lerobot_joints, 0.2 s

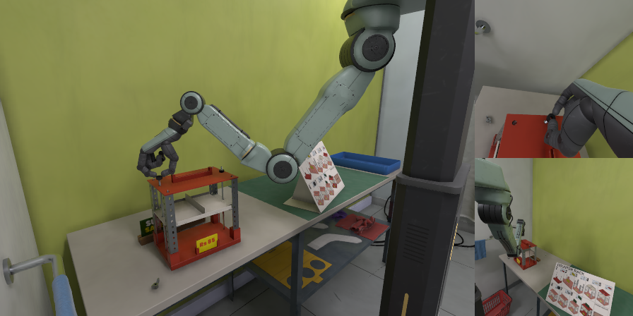R joints -42 29 104 5 -96 -6, 519 450 286, 0 0 -100, 64 77 0, 4, tips 23 39 129, 25 70 130, 8 53 79, -14 50 70. Torso joints 731. Base. Camera -204 792 528, 70 -67 -24, -70 -72 -2
{"j1.pos": -42.3, "j2.pos": 29.5, "j3.pos": 103.6, "j4.pos": 5.1, "j5.pos": -96.3, "j6.pos": -5.9, "grip.pos": 3, "thumb_x.pos": 22.6, "thumb_y.pos": 39.0, "thumb_z.pos": 129.0, "index_x.pos": 24.8, "index_y.pos": 70.2, "index_z.pos": 130.5, "middle_x.pos": 7.9, "middle_y.pos": 53.3, "middle_z.pos": 78.7, "ring_x.pos": -13.8, "ring_y.pos": 50.4, "ring_z.pos": 69.9, "t1.pos": 731.4, "forward.pos": 0.0, "left.pos": 0.0, "turn_left.pos": 0.0}

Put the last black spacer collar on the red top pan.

{"j1.pos": -41.8, "j2.pos": 29.6, "j3.pos": 103.3, "j4.pos": 6.1, "j5.pos": -96.3, "j6.pos": -5.7, "grip.pos": 0, "thumb_x.pos": 22.7, "thumb_y.pos": 42.1, "thumb_z.pos": 127.7, "index_x.pos": 25.3, "index_y.pos": 67.2, "index_z.pos": 128.8, "middle_x.pos": 7.9, "middle_y.pos": 53.4, "middle_z.pos": 79.0, "ring_x.pos": -13.8, "ring_y.pos": 50.6, "ring_z.pos": 70.1, "t1.pos": 731.4, "forward.pos": 0.1, "left.pos": 0.0, "turn_left.pos": 0.0}
